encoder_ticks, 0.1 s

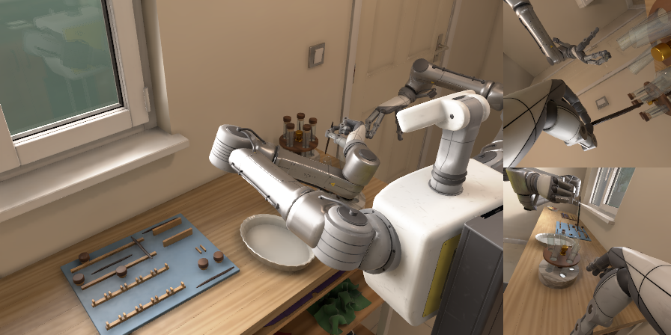R joints 60 85 -49 93 142 -76 -45, 559 -367 1025, -24 28 -93, 35 92 18, 104, tips 9 -10 133, 25 112 135, 6 113 135, -11 113 131. L joints 93 30 -95 136 -11 -98 25, 524 -90 1147, 99 14 -2, -14 98 -11, 0, tips 18 -42 122, 19 -60 125, 7 -48 69, -11 -45 62. Torso joints 667. Base. Camera -424 741 1799, 73 -42 -54, -51 -86 -1
2725,3010,1486,3104,3665,1187,1532,104,9,-10,133,25,112,135,6,113,135,-11,113,131,3107,2386,969,3601,1919,934,2330,0,18,-42,122,19,-60,125,7,-48,69,-11,-45,62,667,0,0,2048

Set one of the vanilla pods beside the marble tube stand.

2725,3010,1486,3105,3665,1187,1532,104,9,-10,133,25,112,135,7,113,135,-11,113,131,3098,2394,1004,3612,1978,948,2340,0,19,-48,120,19,-55,122,7,-48,69,-11,-45,63,667,0,0,2048
